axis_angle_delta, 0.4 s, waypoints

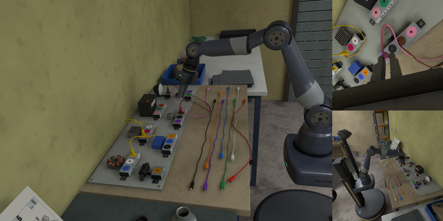R 646 -56 144, 34 11 -93, -43 -86 -26, 12. Base. Camera 372 1089 684, 26 -85 -46, -96 -24 -11

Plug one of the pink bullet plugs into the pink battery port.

position: 8.2 -2.0 -0.9; rotation: -0.59 -0.61 0.54 20.9; gripper: 0.0
base: 0.0 0.0 0.0
